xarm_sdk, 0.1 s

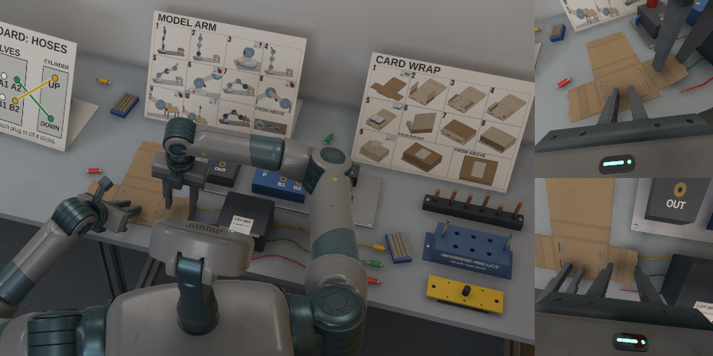R 581 34 37, 2 5 -100, -34 -94 -5, 51. L 597 158 19, 60 -40 -69, -56 -83 0, 22. Base. Camera -540 -14 1488, 63 -9 -77, -10 -99 4
right.set_servo_cartesian([580.6, 34.0, 36.5, -176.9, -0.2, -19.9])
right.set_gripper_position(338)
left.set_servo_cartesian([596.7, 158.2, 19.4, -179.6, -46.3, -34.2])
left.set_gripper_position(147)
base.move(0.0, 0.0, 0.0)

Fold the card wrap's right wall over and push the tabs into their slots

right.set_servo_cartesian([576.6, 24.6, 36.6, -176.4, -0.1, -19.9])
right.set_gripper_position(332)
left.set_servo_cartesian([596.4, 158.7, 2.7, -179.9, -44.1, -33.9])
